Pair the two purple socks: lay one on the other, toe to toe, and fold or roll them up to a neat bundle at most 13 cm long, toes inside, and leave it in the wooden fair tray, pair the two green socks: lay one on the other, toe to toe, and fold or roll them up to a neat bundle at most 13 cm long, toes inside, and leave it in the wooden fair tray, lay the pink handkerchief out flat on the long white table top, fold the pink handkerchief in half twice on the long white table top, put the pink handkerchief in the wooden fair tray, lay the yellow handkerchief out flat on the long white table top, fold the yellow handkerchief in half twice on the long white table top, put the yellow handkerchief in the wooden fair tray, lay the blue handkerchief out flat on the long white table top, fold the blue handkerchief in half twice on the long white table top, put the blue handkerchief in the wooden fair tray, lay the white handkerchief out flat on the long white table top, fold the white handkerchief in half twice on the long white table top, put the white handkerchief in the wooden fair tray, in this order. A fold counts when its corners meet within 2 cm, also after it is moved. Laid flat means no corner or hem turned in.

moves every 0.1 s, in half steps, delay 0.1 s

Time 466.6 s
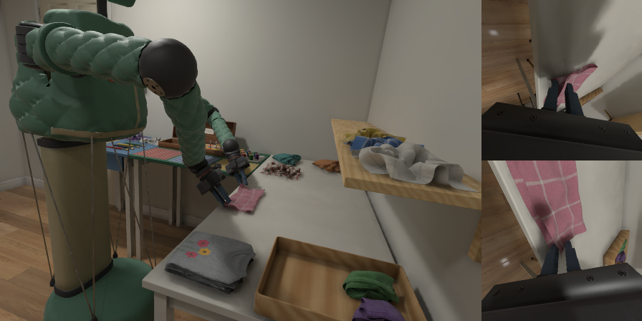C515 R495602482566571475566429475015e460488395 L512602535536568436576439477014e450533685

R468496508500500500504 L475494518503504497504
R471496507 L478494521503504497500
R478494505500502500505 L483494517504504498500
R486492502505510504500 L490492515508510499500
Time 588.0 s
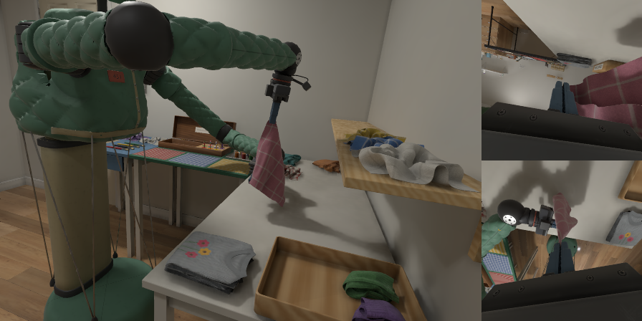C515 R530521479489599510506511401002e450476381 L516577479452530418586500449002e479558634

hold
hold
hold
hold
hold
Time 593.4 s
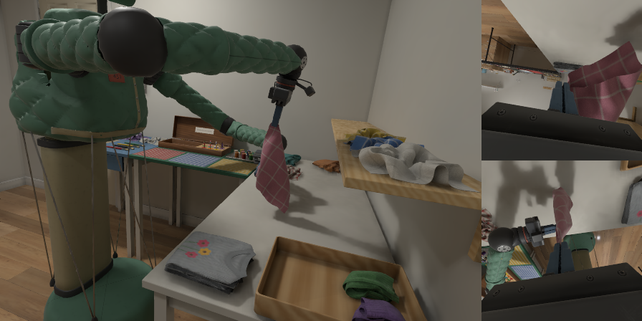C515 R532524477487597520464514408002e448480378 L523573491460549422587495452002e483545644

R505506491503532505500 L518480525509500489500
R508504491503532505500 L518480525510498490500
R506506492503532505500 L521480525512498489500
R508506491503532505500 L521480525512498489500
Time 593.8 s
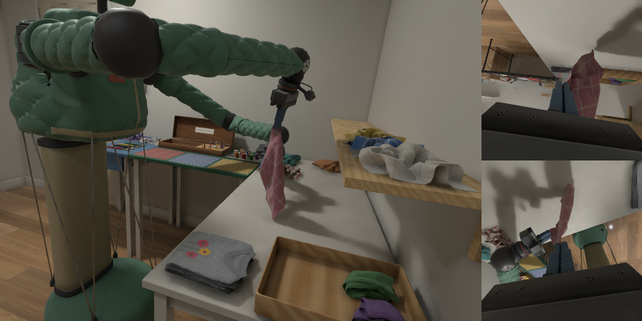C515 R534526475488596525443514419002e446481376 L528569497465557426587492452002e484538648

R509506492505530504500 L521476525510498490500
R509506492507530503500 L522476523512496489500
R509508492510528500500 L524476522514496486500
R510508490511526499500 L525474523515496484500
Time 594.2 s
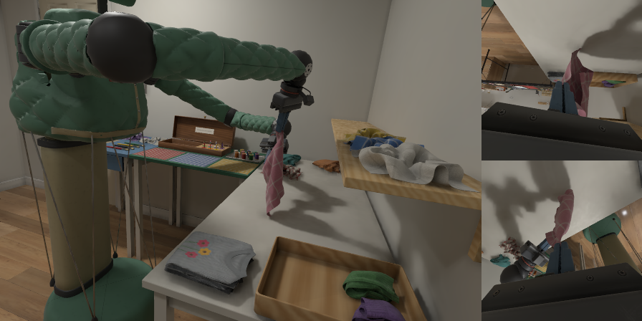C515 R536527474491595531428515432002e445483375 L533566501470564429588489453002e486534650

R510510490511526499500 L528470523515494484500
R512508492511528499500 L529468521515494484500
R513510493511528499500 L531466522515496484500
R513510490511528499500 L532466521515496484500
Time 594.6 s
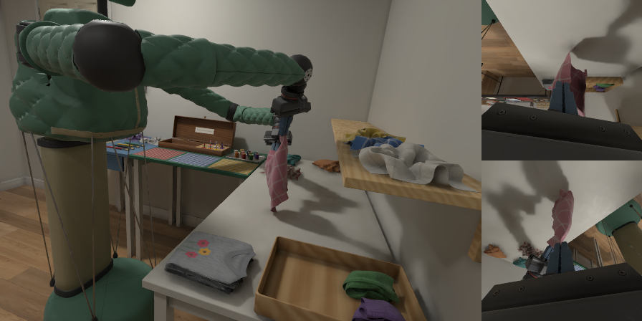C515 R540530472500591540415521451002e441488371 L540559507482576437588483455002e489524652

R513512490513528497500 L533466519515494484500
R516510490513528497500 L535466518515494484500
R515512491511526499500 L535466518515494484500
R516512490511526499500 L536468516515494484500
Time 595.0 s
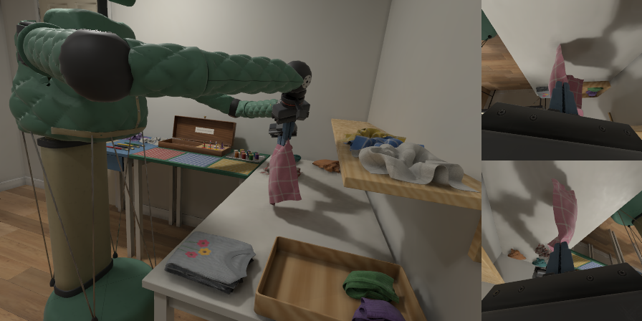C515 R544533470509588547408525471002e437492368 L548553511494584446587478456002e492517652

R515512491510526498500 L537470515514496486500
R516512490510528498500 L538470513513496484500
R516512493511528499500 L537474512515494484500
R518512491511524496500 L537474509515492484500
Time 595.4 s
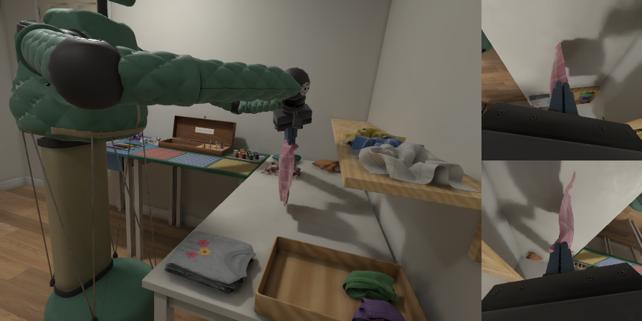C515 R548537468520584551404528491002e434495366 L556547514505589454586474457002e494512651

R518512491511522493500 L539476506514492486500
R519512489509520492500 L543478504514492486500
R519512492509520492500 L543482504514490486500
R522512492509520492500 L547482502514490486500
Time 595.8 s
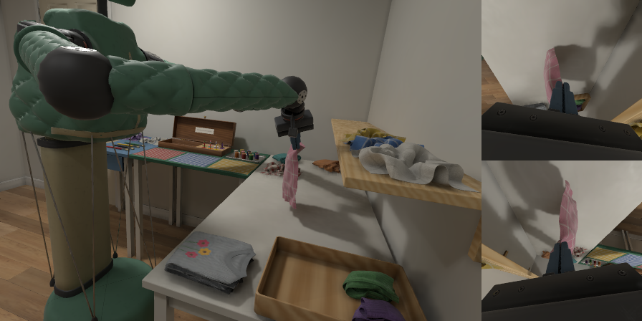C515 R552540467531579552406532508002e431499364 L565543515516592464586469460002e498509647

R519512492508518493500 L544484502514492486500
R511506493505512497500 L527488499508494491500
L508494499
hold
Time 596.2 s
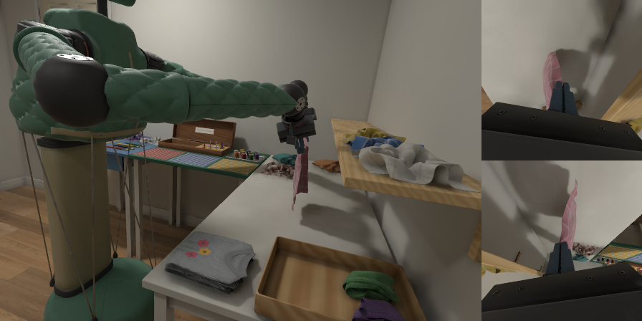C515 R555542466538576553408534517002e430502364 L572542516523593471586466461002e500507643

hold
hold
hold
L497496497
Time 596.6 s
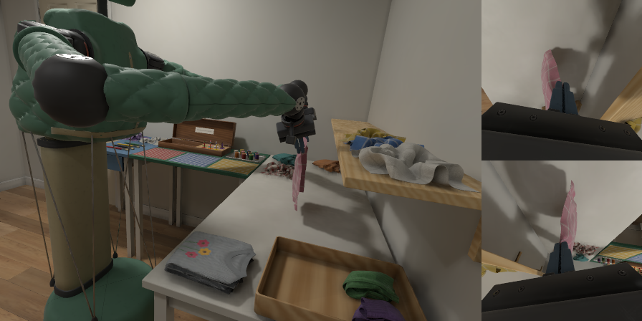C515 R555542466538576552408534517002e430502364 L572542516523593471586466461002e500507643

hold
hold
hold
hold
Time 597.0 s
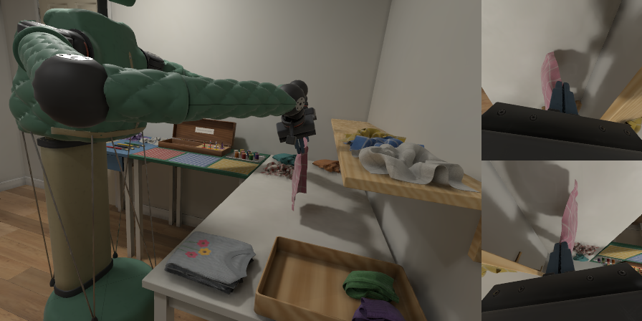C515 R555542466538576553408534517002e430502364 L572542516523593471586466461002e500507643

hold
hold
hold
hold
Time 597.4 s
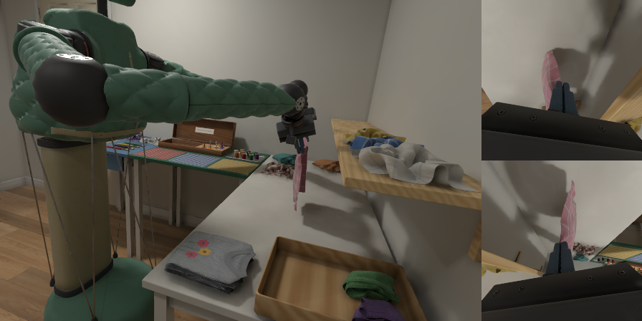C515 R555542466538576553408534517002e430502364 L572542516523593471586466461002e500507643

hold
hold
hold
hold
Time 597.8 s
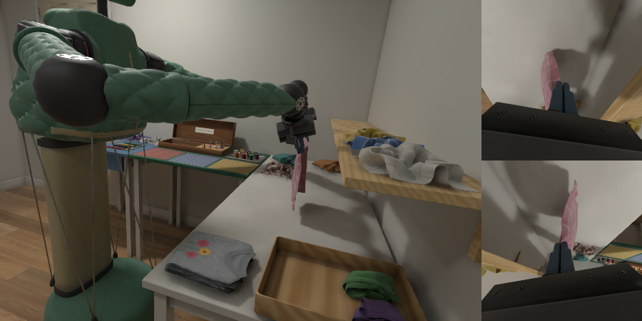C515 R555542466538576553408534517002e430502364 L572542516523593471586466461002e500507643

hold
hold
hold
hold
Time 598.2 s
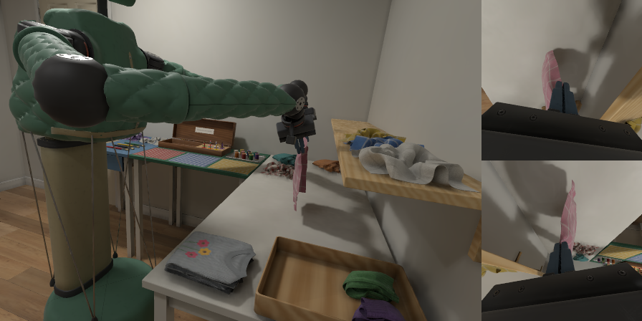C515 R555542466538576553408534517002e430502364 L572542516523593471586466461002e500507643

hold
hold
hold
hold
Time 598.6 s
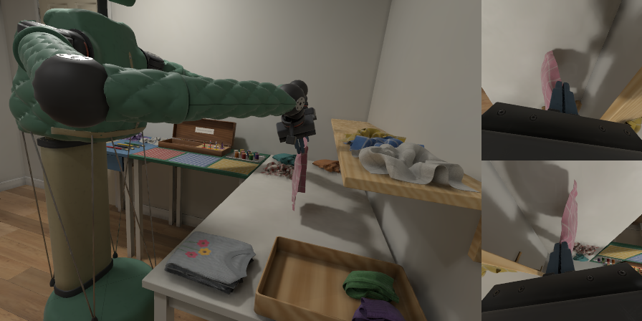C515 R555542466538576553408534517002e430502364 L572542516523593471586466461002e500507643

hold
hold
hold
R479514506495498506500 L479516504498510496500
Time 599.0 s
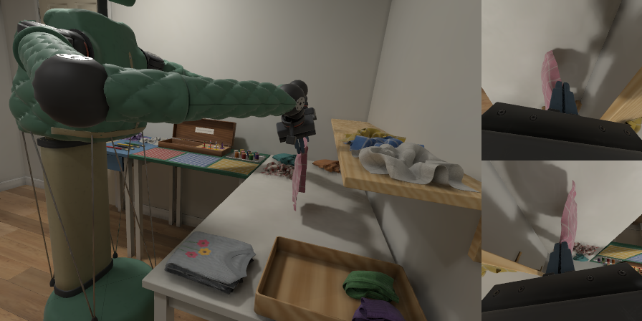C515 R555542466538576553408534517002e430502364 L572542516523593471586466461002e500507643

R460532511491496511500 L460536509496520492500
R448542517e500510503 L448546517496516492500
R446540516 L445540517497508495500
R447540514500500497500 L446538516497502495500
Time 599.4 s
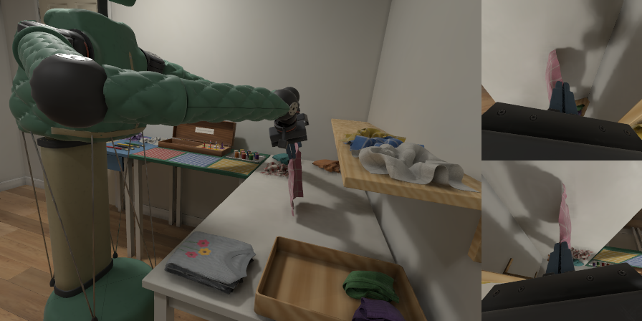C515 R546550469534580550406531514002e428502362 L563550519525591466580461454002e495510651

R446544516498500496500 L447542514497502495500e479514526
R449546515499500494500 L450544514497502495500e478516524
R450548514499500494500 L452548515497502495500
R453552514499500494500 L452552515497502495500
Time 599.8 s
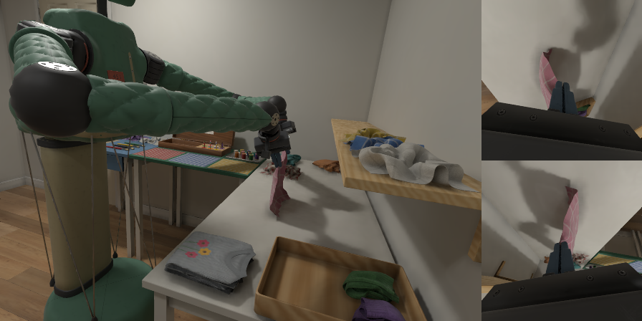C515 R536560472536579549407534514002e423507360 L553560522528589463578457454002e489513659

R455554515499500494500 L453552514495502493500
R456552513499500494500 L454552512495502493500
R454554512499500494500e483532499 L456552513496502492500
R456554513499500494500e484530500 L457554512498502493500
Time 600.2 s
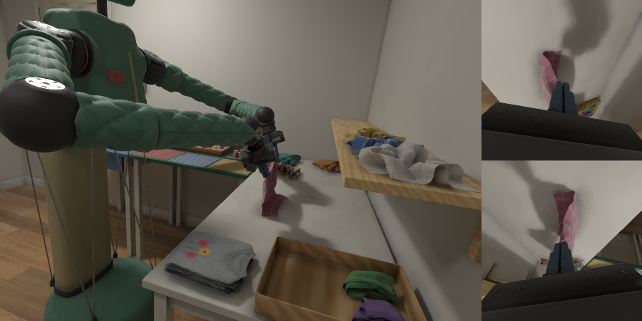C515 R527571475539578549408538514002e418514358 L544572525532586460575452454002e482518665

R457552512499500494500e483536502 L459550513496502492500
R460550511499500492500e483536502 L460550511495502493500
R460550511499500492500 L461550510493502492500
R463548511499500492500 L464548510495502491500e479518514
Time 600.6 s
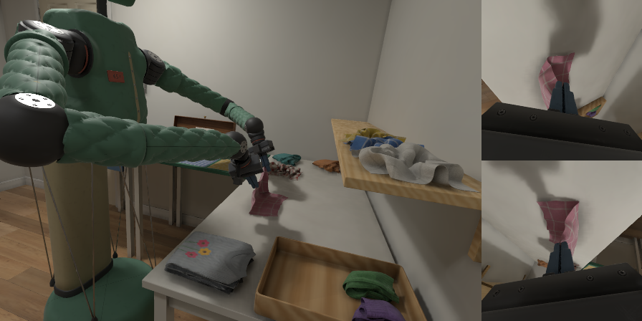C515 R519583478543576548410543513002e413521357 L536583527535583457571446455002e476522670

R464548510499500492500 L464548512495502491500
R466546511499500492500 L466546511495502491500
R464544510499500492500 L461546510495502491500
R462540513499500492500e478536505 L460540511495502491500
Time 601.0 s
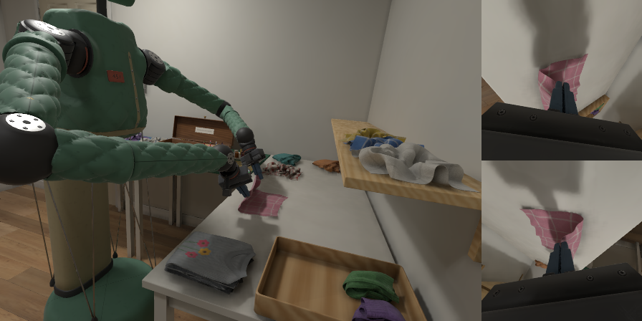C515 R513592480547574548413547513002e409527358 L530592530540579454567441456002e471524673

R459534513499500492500 L459534513495502491500
R455528515499500492500e465550508 L456528513495502491500
R453524514499500492500e450568511 L450522514493504492500
R446518516499500492500e437580518 L447518514493504492500e460522521
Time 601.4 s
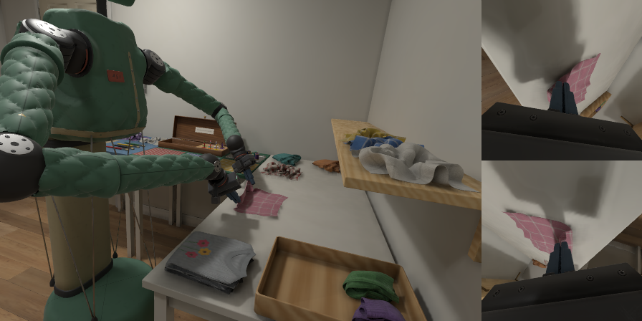C515 R503600483552571547416553512002e399540359 L520600533544574449562434458002e463528678

R447514514499502492500e432582520 L449514515495502491500e455524520
R466508511e456554516 L466508511e473518511
R487502503500500497500e487522510
Re505502504
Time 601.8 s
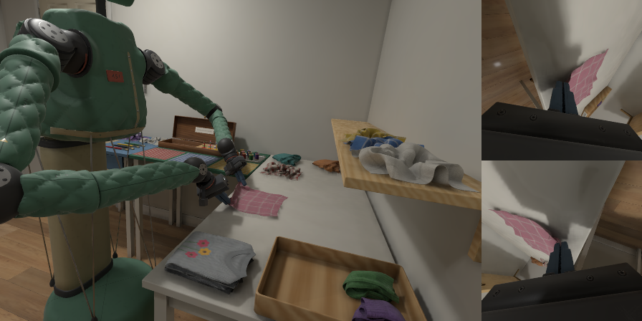C515 R496602486554570547418556512002e389551361 L513602535547571447559431459002e456531682

hold
hold
R496496499
R494496501 L494494501
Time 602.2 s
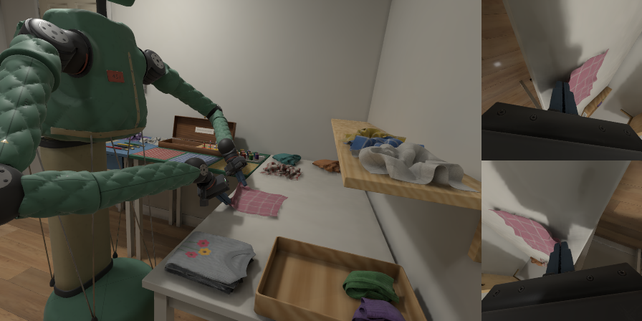C515 R497602485554570547418556512002e389551362 L513602535546571447559431459002e456531682

hold
hold
hold
R481502505e484520507 L481500505e487512503
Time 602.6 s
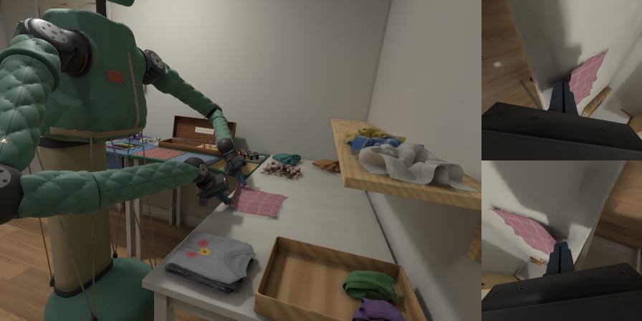C515 R496602486554570547418556512002e389551362 L513602535546571447559431459002e456531682

R463504511e462542515 L464504510498500499500e468520510
R453506514e450554521 L453508514e459526513
R457504512e454546522 L459506513e463522511
R474504507e473530514 L474504507e478516505
